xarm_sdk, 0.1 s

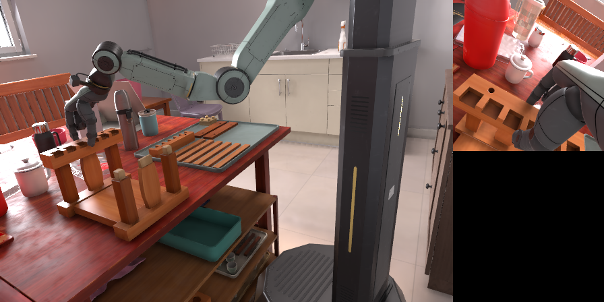R 523 559 200, -3 15 -99, 98 19 0, 31, tips 19 21 149, 20 90 150, 8 54 76, -13 51 68. Base. Camera -407 902 469, 65 -66 -36, -73 -68 -9
arm.set_servo_cartesian([522.5, 559.1, 199.5, 179.9, -8.9, 100.8])
arm.set_gripper_position(232)
arm.move_thumb(19.5, 21.1, 148.7)
arm.move_index(19.9, 89.7, 150.0)
arm.move_middle(8.3, 53.6, 76.0)
arm.move_ring(-13.5, 51.3, 67.8)
base.move(0.0, 0.0, 0.0)

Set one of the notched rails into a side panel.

arm.set_servo_cartesian([522.4, 559.1, 199.3, 179.9, -8.9, 100.8])
arm.set_gripper_position(286)
arm.move_thumb(19.5, 15.6, 148.7)
arm.move_index(19.6, 95.1, 150.0)
arm.move_middle(8.3, 52.6, 84.0)
arm.move_ring(-13.5, 50.3, 73.8)
base.move(-0.2, 0.0, 0.0)
